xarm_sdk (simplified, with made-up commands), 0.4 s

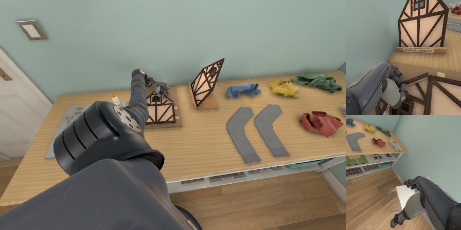R 324 -487 409, 0 0 -100, 100 0 0, 96, tips 15 -12 123, 21 106 124, 4 106 125, -13 107 122, -28 104 102. L 448 655 24, 11 -35 -93, -98 -18 -5, 0, tips 17 -35 106, 19 -55 108, 6 -44 68, -9 -41 61, -21 -40 55. Base. Head 55 50. Camera 95 63 653, 37 52 -77, 82 -58 0
right.set_servo_cartesian([324.1, -487.2, 408.6, -180.0, 0.0, 90.0])
right.set_gripper_position(850)
right.move_thumb(14.9, -12.0, 123.1)
right.move_index(21.1, 105.7, 124.2)
right.move_middle(3.9, 106.3, 125.3)
right.move_ring(-12.5, 106.7, 121.6)
right.move_little(-28.2, 104.4, 102.2)
left.set_servo_cartesian([448.5, 655.1, 23.6, -177.0, -21.6, -80.9])
left.set_gripper_position(1)
left.move_thumb(17.1, -34.7, 106.1)
left.move_index(18.6, -55.5, 108.1)
left.move_middle(6.0, -44.0, 68.3)
left.move_ring(-9.4, -40.8, 61.2)
left.move_little(-21.0, -39.8, 55.3)
base.move(0.0, 0.0, 0.0)
head.move(54.8, 50.1)

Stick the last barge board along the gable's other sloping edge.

right.set_servo_cartesian([323.9, -487.2, 408.7, -180.0, 0.0, 90.0])
left.set_servo_cartesian([450.5, 656.3, 14.7, -176.6, -21.2, -81.6])
left.set_gripper_position(4)
left.move_thumb(17.3, -36.4, 105.4)
left.move_index(18.6, -53.0, 106.9)
left.move_middle(6.0, -44.2, 68.4)
left.move_ring(-9.5, -41.0, 62.0)
left.move_little(-20.4, -39.9, 55.9)
head.move(54.7, 50.0)
